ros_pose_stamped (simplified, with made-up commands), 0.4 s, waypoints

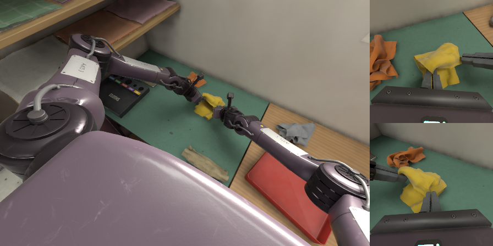R 615 163 86, 60 47 -65, 62 -78 0, 3. L 615 272 88, 56 -29 -78, -46 -89 0, 3. Base. Head 35 59. Camera 113 41 744, 41 29 -86, 57 -82 0
right_pose: {position: {x: 0.6150, y: 0.1631, z: 0.0861}, orientation: {x: -0.858, y: -0.299, z: -0.395, w: 0.138}}
right_gripper: {position: 0.0027}
left_pose: {position: {x: 0.6149, y: 0.2721, z: 0.0885}, orientation: {x: 0.916, y: -0.222, z: 0.323, w: 0.079}}
left_gripper: {position: 0.0031}
base: {forward: 0.0000, left: 0.0000, turn_left: 0.000}
head: {pan: 0.608, tilt: 1.037}

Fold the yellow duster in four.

right_pose: {position: {x: 0.5943, y: 0.1762, z: 0.0709}, orientation: {x: -0.859, y: -0.316, z: -0.378, w: 0.138}}
right_gripper: {position: 0.0034}
left_pose: {position: {x: 0.5936, y: 0.2869, z: 0.0738}, orientation: {x: 0.926, y: -0.226, z: 0.292, w: 0.071}}
left_gripper: {position: 0.0037}
base: {forward: 0.0001, left: 0.0000, turn_left: 0.000}
